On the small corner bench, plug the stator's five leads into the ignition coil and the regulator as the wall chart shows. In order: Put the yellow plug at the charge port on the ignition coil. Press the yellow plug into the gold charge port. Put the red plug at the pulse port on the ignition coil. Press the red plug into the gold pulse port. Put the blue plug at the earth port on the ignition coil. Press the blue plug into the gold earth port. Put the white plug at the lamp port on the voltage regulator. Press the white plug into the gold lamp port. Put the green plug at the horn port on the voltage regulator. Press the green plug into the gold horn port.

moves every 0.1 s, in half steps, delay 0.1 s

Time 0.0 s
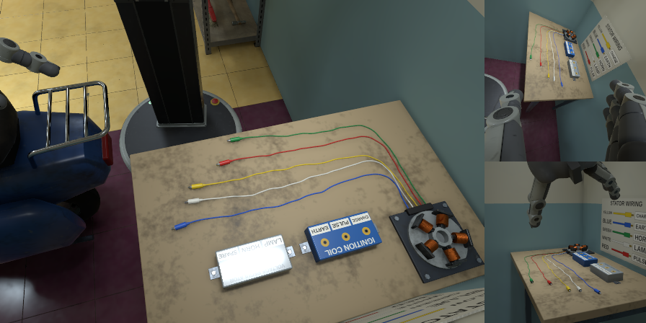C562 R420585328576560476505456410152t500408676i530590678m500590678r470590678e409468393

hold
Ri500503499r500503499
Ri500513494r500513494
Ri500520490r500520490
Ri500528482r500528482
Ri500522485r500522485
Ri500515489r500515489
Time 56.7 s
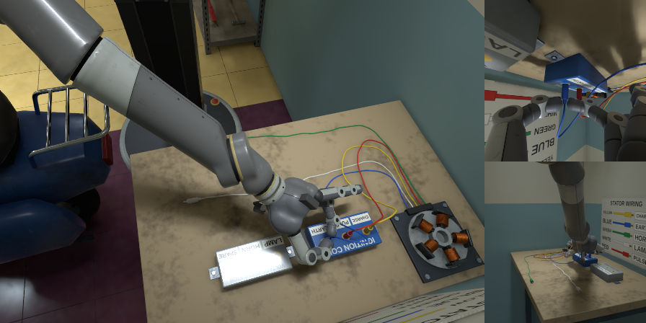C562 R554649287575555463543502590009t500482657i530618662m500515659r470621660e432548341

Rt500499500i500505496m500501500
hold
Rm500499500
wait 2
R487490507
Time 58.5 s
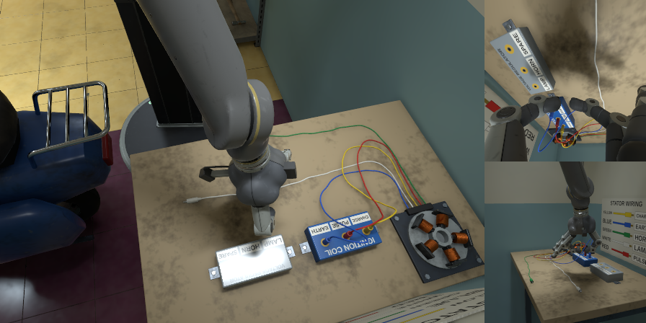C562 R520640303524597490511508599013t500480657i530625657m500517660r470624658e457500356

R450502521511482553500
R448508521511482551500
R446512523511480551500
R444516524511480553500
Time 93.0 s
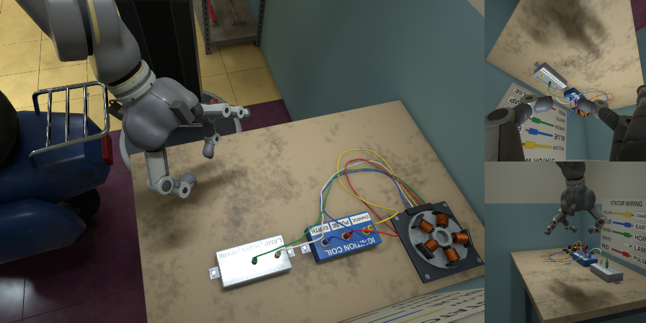C562 R488612309542588479544500590040t500468658i530624657m500531660r470625657e403487373

done
